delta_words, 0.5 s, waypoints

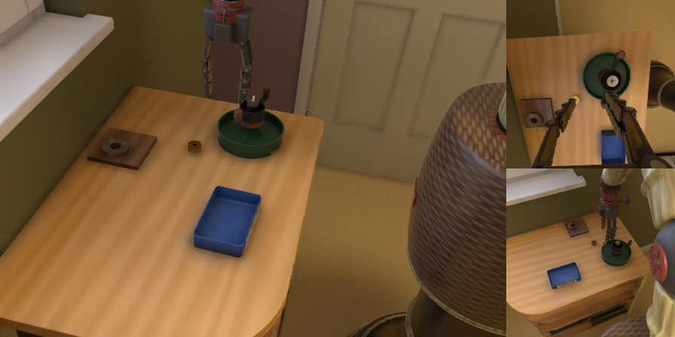R -17 609 1028, 0 100 0, 97 0 -23, 64. Base. Camera 1479, 4 63 78, 100 -7 0

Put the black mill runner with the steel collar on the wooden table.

R right 60 away 24 cw 18 open 8 B500500500
